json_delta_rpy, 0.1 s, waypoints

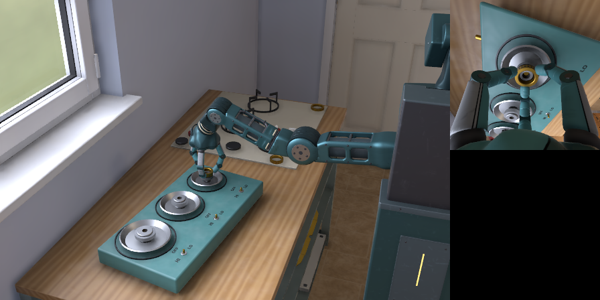R 135 656 103, 0 0 -100, -43 -90 0, 36, tips 0 -24 152, 25 14 153, -23 13 152. Base. Camera -1233 142 1004, 83 27 -49, 31 -95 -1

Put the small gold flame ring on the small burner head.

{"arm": {"position": {"x": 0.2, "y": 0.2, "z": -4.2}, "rotation": {"roll": 0.2, "pitch": 0.1, "yaw": -0.4}, "grip": 0.15, "thumb": {"thumb_x": 0.0, "thumb_y": 12.4, "thumb_z": -5.2}, "index": {"index_x": -21.8, "index_y": -11.9, "index_z": -10.9}, "middle": {"middle_x": 21.0, "middle_y": -11.0, "middle_z": -10.0}}, "base": {"forward": 0.5, "left": 0.0, "turn_left": 0.0}}
